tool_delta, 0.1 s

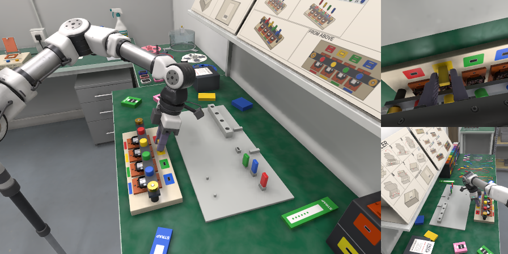R -102 457 534, -32 94 -10, 29 -1 -96, 23. Base. Camera 506, -1 59 80, 100 2 0

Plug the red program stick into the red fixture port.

R499500483
